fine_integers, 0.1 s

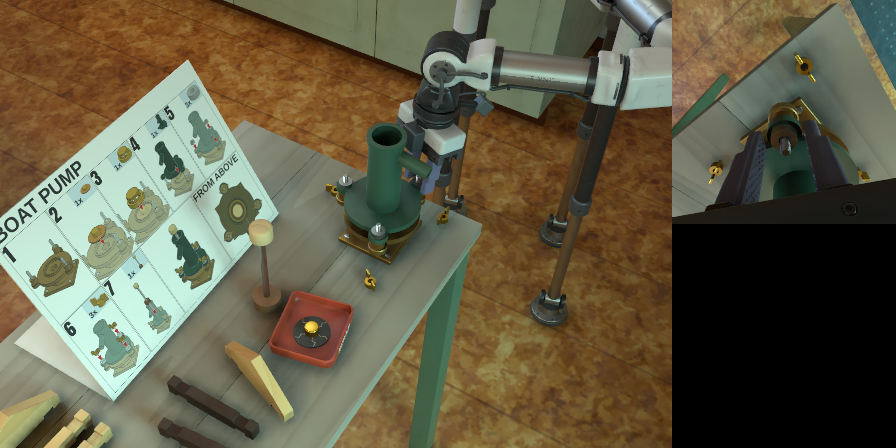R 596 -144 849, 10 -7 -99, 65 76 1, 34. Camera 1557 1 1787, -65 -19 -74, -29 96 0
59598,-14379,84878,10485,28350,-513,3365

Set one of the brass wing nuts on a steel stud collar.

59597,-14379,85278,10484,28350,-513,3365
